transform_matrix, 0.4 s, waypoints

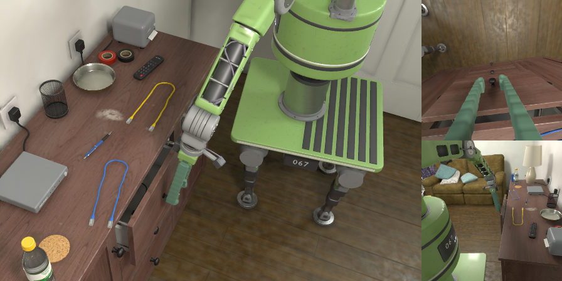R 387 662 132, 19 -2 -98, 13 99 0, 47. Camera 166 1529 1336, 10 -67 -74, -97 -22 7
matrix: -0.973 0.129 0.189 0.387 0.127 0.992 -0.023 0.662 -0.190 0.001 -0.982 0.132; gripper: 0.047

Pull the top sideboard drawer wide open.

matrix: -0.973 0.129 0.189 0.403 0.127 0.992 -0.023 0.660 -0.191 0.002 -0.982 0.064
